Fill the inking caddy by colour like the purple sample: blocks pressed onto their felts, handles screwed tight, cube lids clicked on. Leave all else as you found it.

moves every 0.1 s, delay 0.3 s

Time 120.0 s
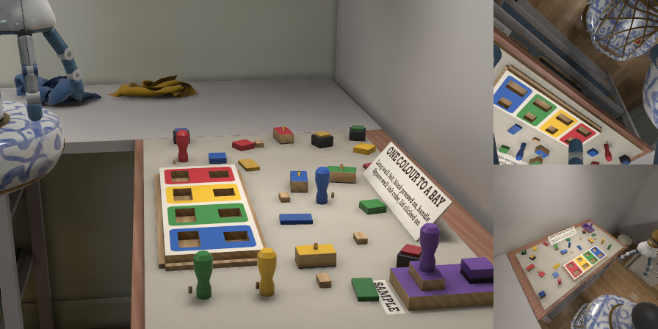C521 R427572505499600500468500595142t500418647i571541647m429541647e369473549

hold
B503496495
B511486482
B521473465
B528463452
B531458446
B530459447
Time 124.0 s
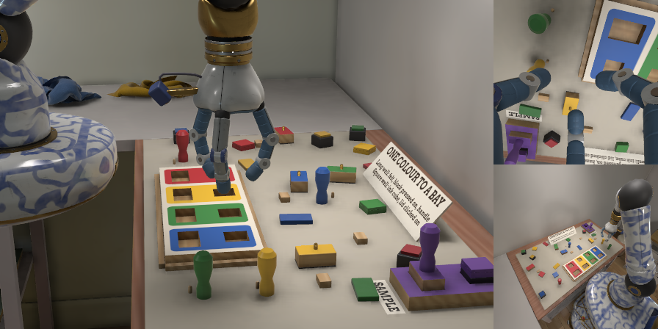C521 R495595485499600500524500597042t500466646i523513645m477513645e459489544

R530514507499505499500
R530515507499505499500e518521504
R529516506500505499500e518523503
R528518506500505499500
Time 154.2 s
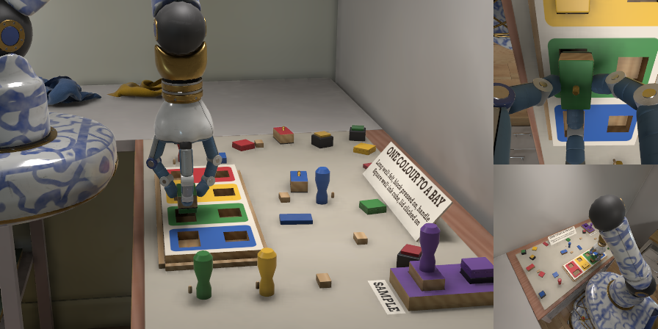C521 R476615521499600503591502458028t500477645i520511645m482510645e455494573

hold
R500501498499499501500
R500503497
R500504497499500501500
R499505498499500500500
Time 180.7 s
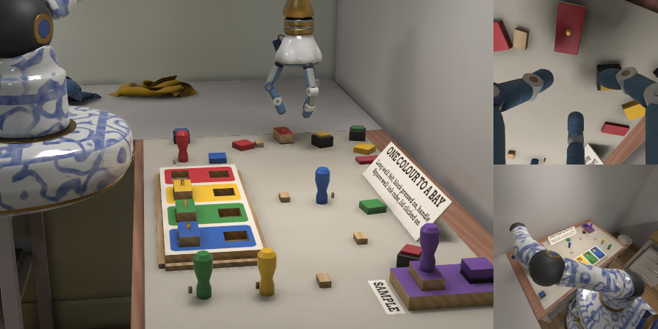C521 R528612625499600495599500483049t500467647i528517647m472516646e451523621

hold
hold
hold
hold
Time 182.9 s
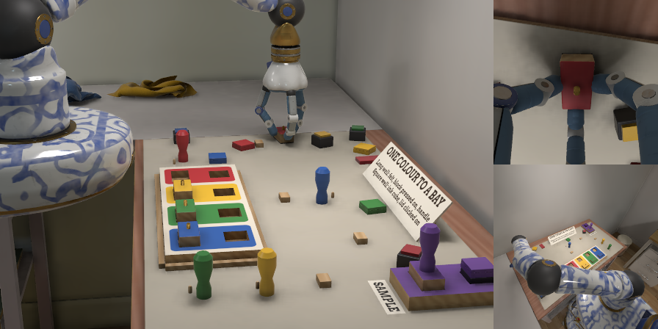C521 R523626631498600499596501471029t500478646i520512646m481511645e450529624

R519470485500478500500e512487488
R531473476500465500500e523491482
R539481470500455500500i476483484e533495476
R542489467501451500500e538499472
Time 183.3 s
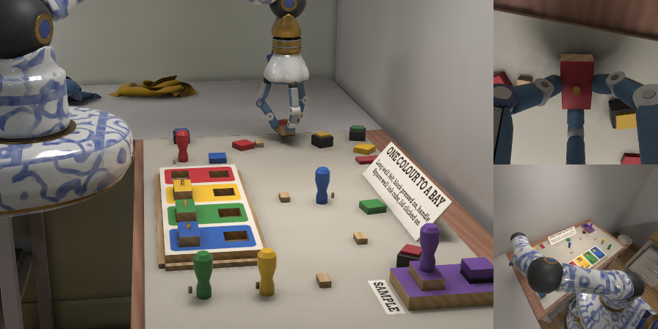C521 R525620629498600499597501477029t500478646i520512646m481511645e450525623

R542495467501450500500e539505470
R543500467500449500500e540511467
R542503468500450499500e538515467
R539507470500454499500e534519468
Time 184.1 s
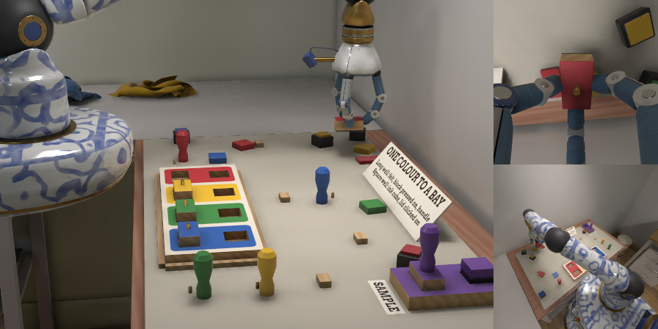C521 R557613604498600501545500589029t500478646i520512646m481511645e479530598

hold
hold
Ri476482484m522487487
hold
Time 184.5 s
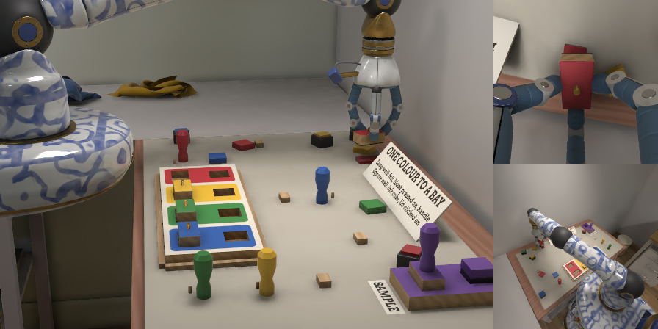C521 R564617599498600501517499598029t500478646i520512646m481511645e485536591

R500500499500502500500
R500501498500504500500
R501503498500507501500
R501506498500509501500
R501509497499510501500
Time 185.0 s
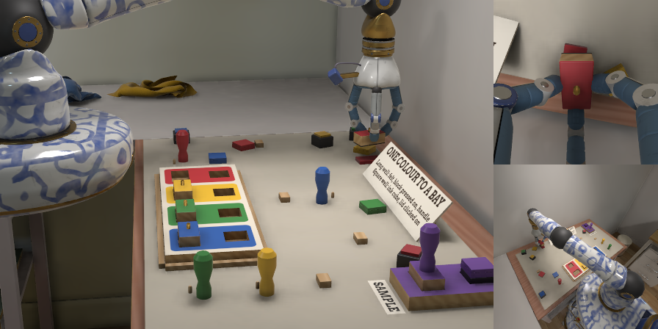C521 R564617599499600501518499598029t500478646i521512646m481511645e485536592

R501511497499509501500
R501511499500506500500
R500510500
R500508500500500500500
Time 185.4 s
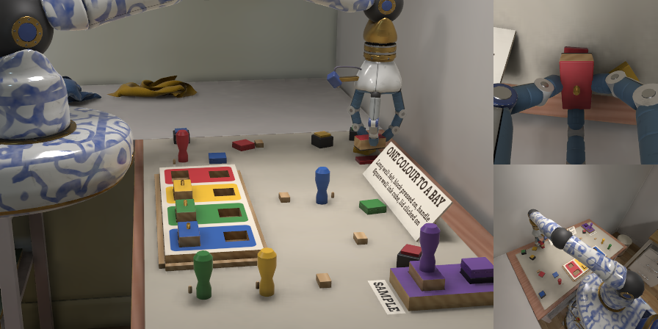C521 R564619598498600501530500595029t500478646i521512646m481511645e486539591

R500508500
R500508500
R500509500
R500509500
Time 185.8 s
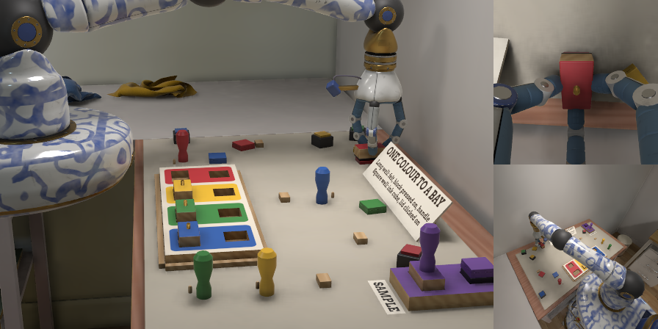C521 R564624597497600501535500594029t500478646i521512646m481511645e487542590

R500507500i475486485m523487486
R500500500
R499492500
R499484500
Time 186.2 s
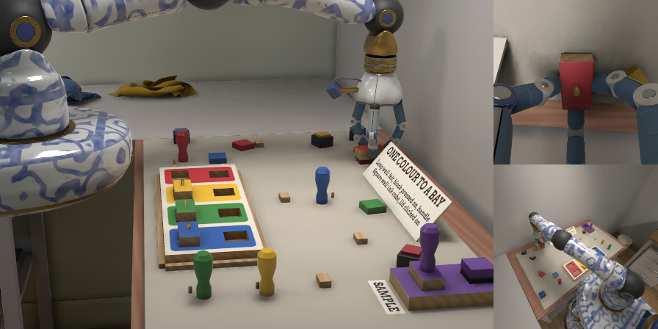C521 R564624597498600500535500594029t500478646i521512646m481511645e487542590

R499479500
R500487500
R500495500
hold
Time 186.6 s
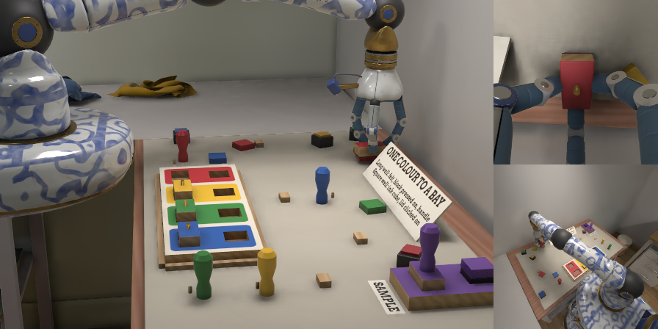C521 R564621597497600500535501594029t500478646i520512646m481511645e486540590

hold
R500496500
R500493500
R500491499
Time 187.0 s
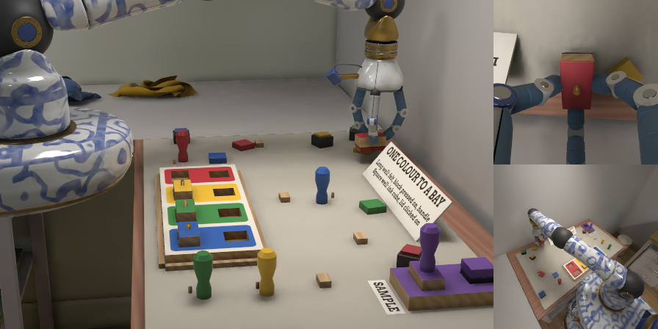C521 R564618597497600501535501594029t500478646i520512646m481511645e486538590

R500492499
R500495500
hold
hold
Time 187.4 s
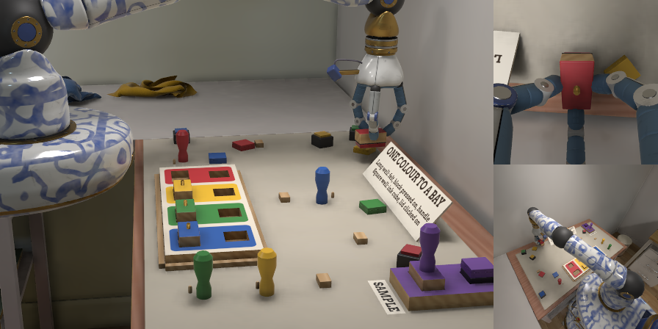C521 R564615597497600501535500594029t500478646i520512646m481511645e486537590

Ri476484485
hold
B494495500
B486487500
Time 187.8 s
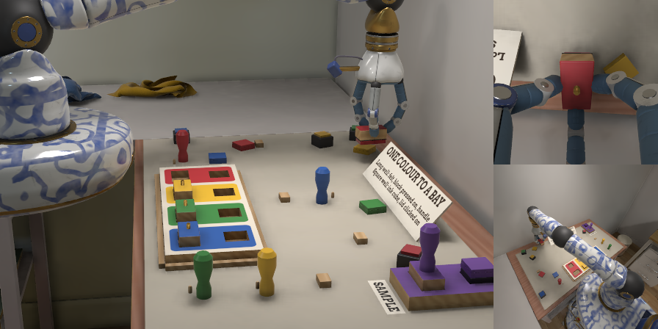C521 R564614597497600500535501594029t500478646i520512646m481511645e486537589

R498498498 B481482500
B484485499
B492493499
hold
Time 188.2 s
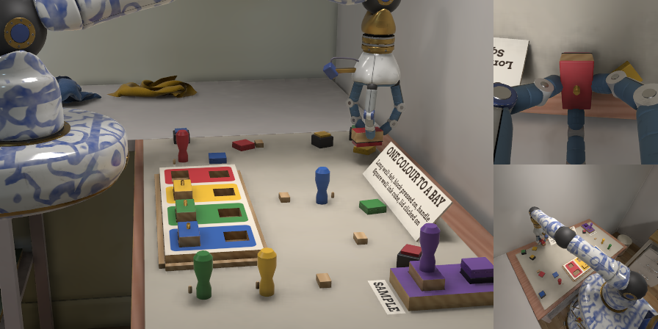C521 R561614594497600500535501594029t500478646i521512646m481511645e484537587

hold
hold
hold
hold
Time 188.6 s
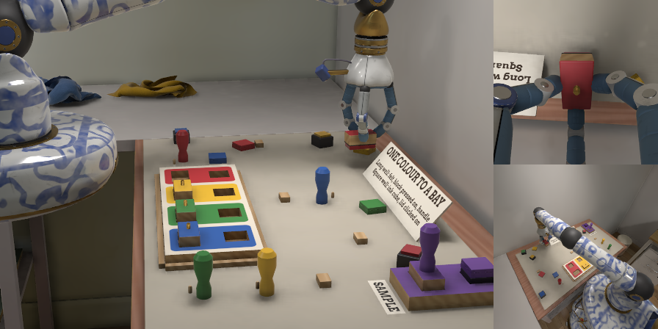C521 R558614590497600501535500594029t500478646i521512646m481511645e480536582

R496496499500498500500
R489493497500495500500
R477492494500489500500
R467493491500483500500
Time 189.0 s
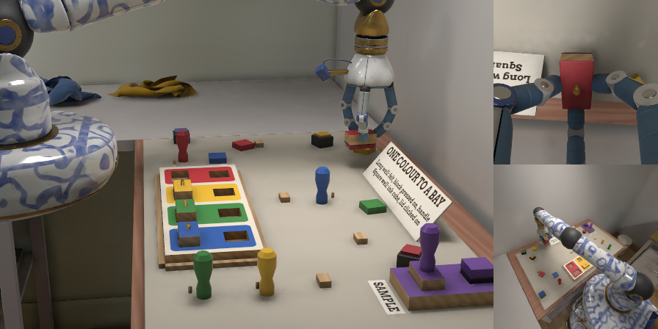C521 R558614590497600500535501594029t500478646i521512646m481511645e480536583

R457494489500478500500
R451495487500476500500e466455510
R448497487500474500500
R448498487499474501500
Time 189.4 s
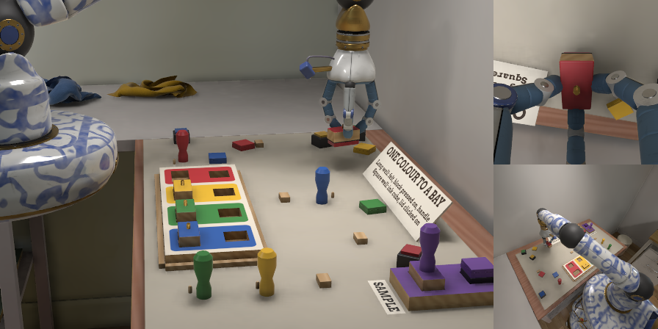C521 R547611588498600501516500599029t500478646i521512646m481511645e472524588

R449499487499474501500
R449500487500475501500e472468490
R449501487500474501500e473470488
R449501486499474500500e474472485
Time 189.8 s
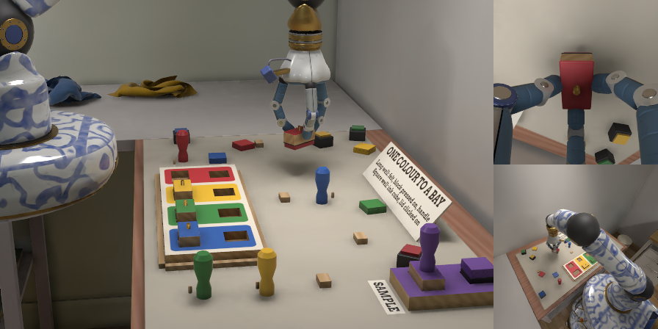C521 R525610583498600500479499598029t500478646i521512646m481511645e458505590

R450502487499475500500
R449503487499475501500
R449504487499474501500
R450505488500475501500
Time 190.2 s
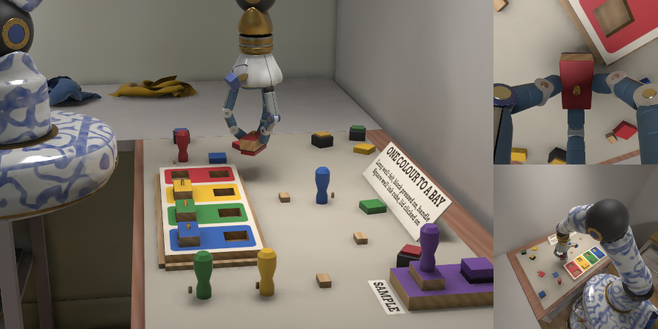C521 R503610578499600500444500583029t500478646i521512646m481511645e446491584

R454506489500477501500
R461507490500480501500
R474508493499487500500
R485508496499493500500
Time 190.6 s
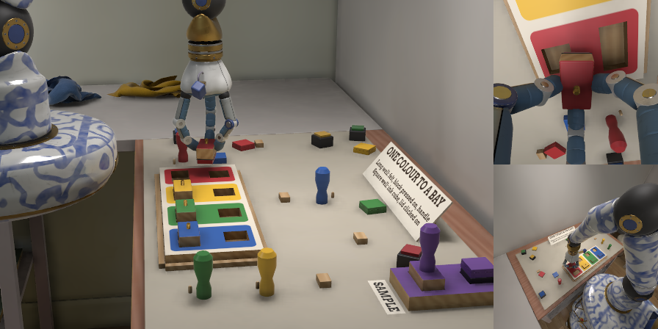C521 R481612573499600500418499557029t500478646i521512646m481511645e437482575

R493504499500497501500
R498501499500499501500
hold
hold
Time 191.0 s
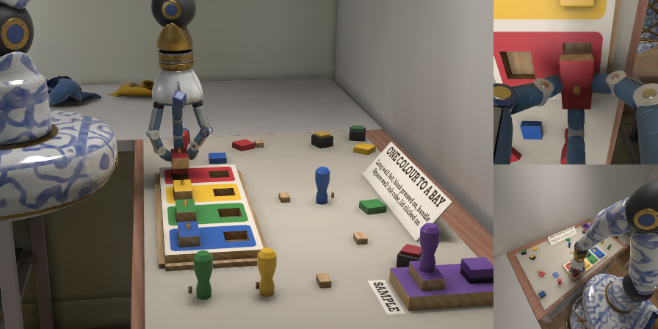C521 R471615570499600499409500541029t500478646i521512646m481511645e434479570

hold
hold
R501501500
R501503499499501499500
R501504498498501498500
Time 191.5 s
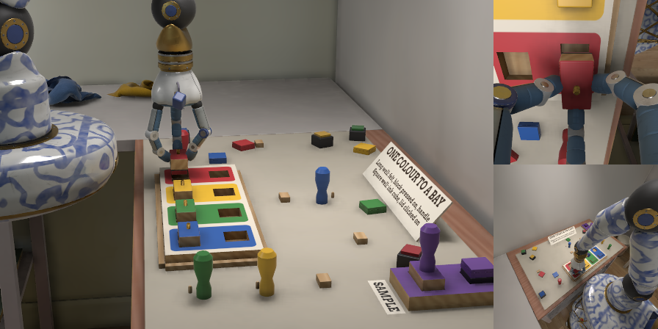C521 R471615570498600499409499541029t500478646i521512646m481511645e434479570

R501505498499501498500e504502499
R501505499e507502497
R501506499e507502498
R500505500e507502499
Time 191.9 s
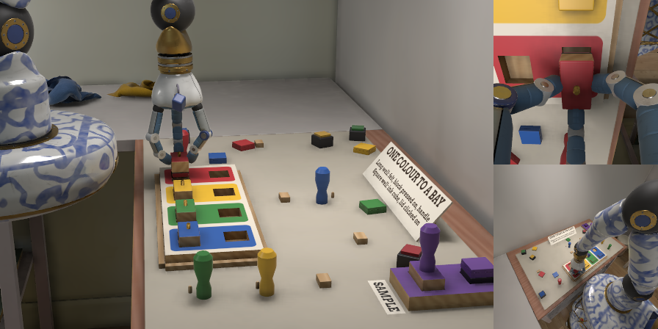C521 R471616570500600497409501542029t500478646i521512646m481511645e434480571

R500505500e507502498
R500505500e507503498
R500505500e505503499
Re503501500
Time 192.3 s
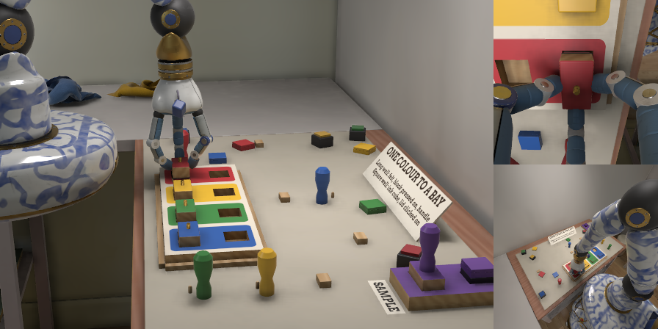C521 R472619570501600497409502542029t500478646i521512646m481511645e437481570

hold
hold
hold
R500503500
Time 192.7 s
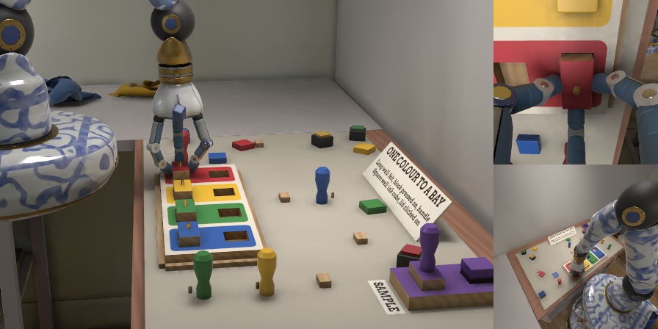C521 R471620570500600498409501542029t500478646i521512646m481511645e440482570

R500507500e508504499
R500508500e510505498
R500509500499500500500e510505499
R500509500i475486486m522487487
Rt500515493i480489490m517490491
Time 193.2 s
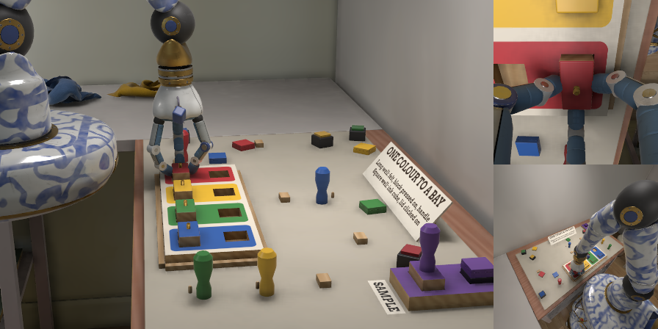C521 R471621570500600498409501542028t500478646i521512645m482511645e441482570

R500504499t500505498i493496498m506497498
R500500499t500499500i500499500m499500501
R500498499t500499500i501500500m498501501
R500498499t500498500i502500500m498501501
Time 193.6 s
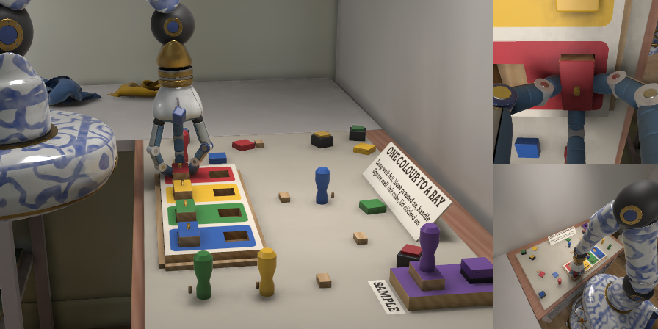C521 R471622570501600497409502542028t500479645i520512645m482511643e442482569

Rt500498500i502500500m498501500
Rt500497500i502500500m497501500
Rt500498500i502500500m498501500
hold
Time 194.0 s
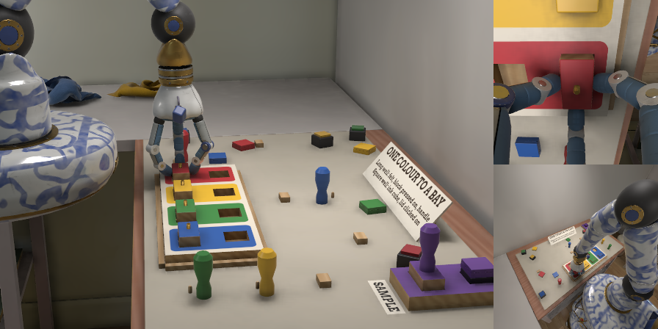C521 R471621570500600497409502542033t500476646i523514646m480512645e441482569

R500499500t500498500m499501501
R500493500i500501500m498501501
R502487499t500498500m497501501
R514483494501501500500i501501501m497501501
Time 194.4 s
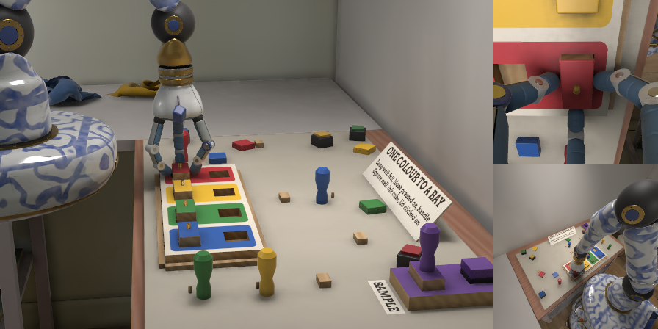C521 R472621570500600497409502542038t500473646i525514646m478513645e441482569

R529482489m498501501
R540483485501502500500t500503499i497498499m504498499
R546485483t500501500i499499500m501500500
R549488482500502500500t500503500i495497499m504498499
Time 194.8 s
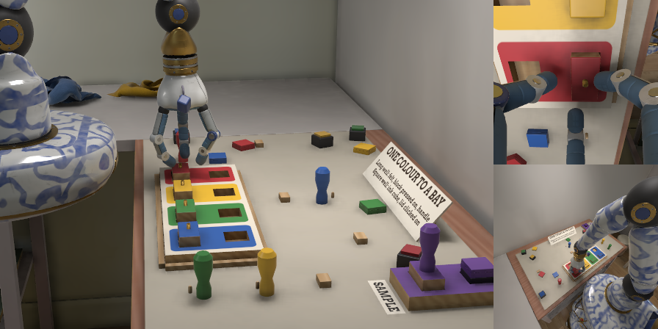C521 R475615568501600498410501543042t500471646i525515646m475514646e438480566

R550490482500502500500t500499501i501501501m498501501
R550491482501502500500e525514498
R550492482501502500500m498501501
R550494483501502500500
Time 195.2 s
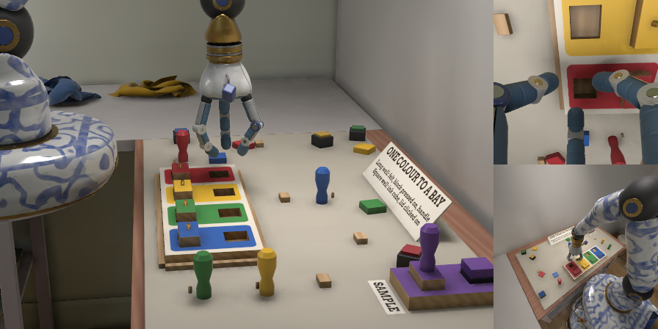C521 R495610561500600499411500545036t500473646i523513646m477513646e443481562

R550495483e529518487
R546498484501501499500
R539500486501502499500
R527504491
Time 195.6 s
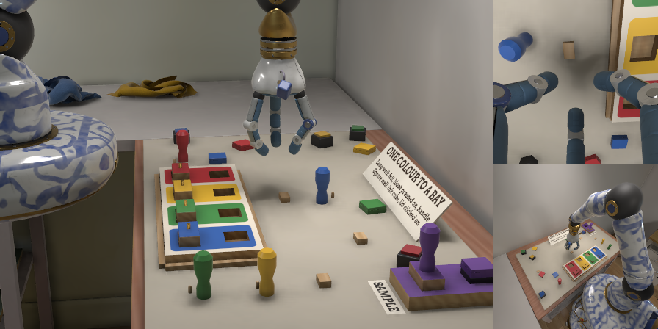C521 R517607554499600501412498548040t500472646i524514647m476514647e455488561

R515506495
R507504497
hold
hold
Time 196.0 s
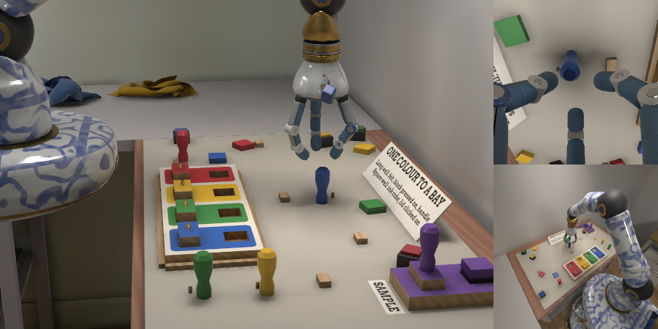C521 R531608548499600502413498549040t500472646i524514647m476514647e465496556

hold
R499504500
R499508499
R500514498499500501500
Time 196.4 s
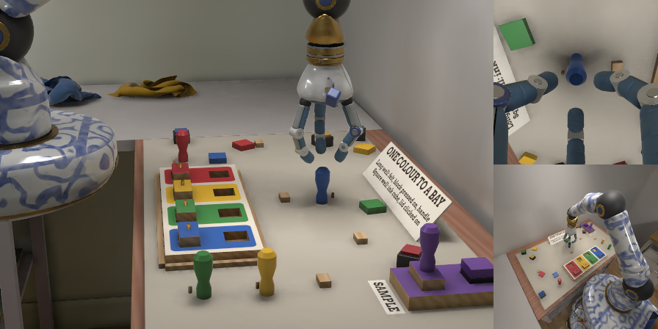C521 R532609548499600502413498549040t500472646i524514647m476514647e466497555

R500518498t500503500i497498500m503499500e508508495
R500518499t500508500i492495500m507496500e507507494
R500513499t500512500i489494500m511494500
R500507500t500503499i496498498m504497498
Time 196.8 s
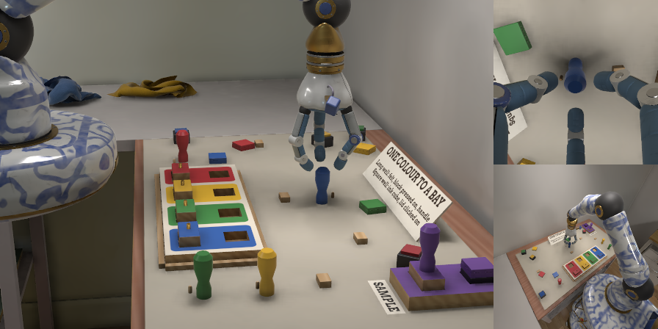C521 R532613547499600501413498549040t500472646i524514647m476514647e468499555

Rt500506498i491495496m509495496
Rt500502499i497498499m502498499
Rt500507499i492496498m507496498
Rt500510497i488493495m512493495
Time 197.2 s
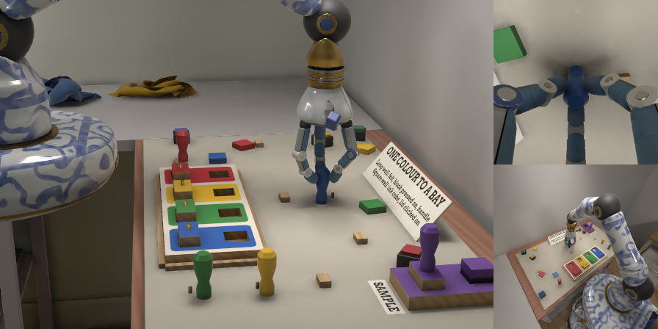C521 R532618547499600501413498549023t500480646i517510646m483510646e470502554

Rt500511496i486492493m515492493
Rt500510495
Rm514492493
R500499500t500510495
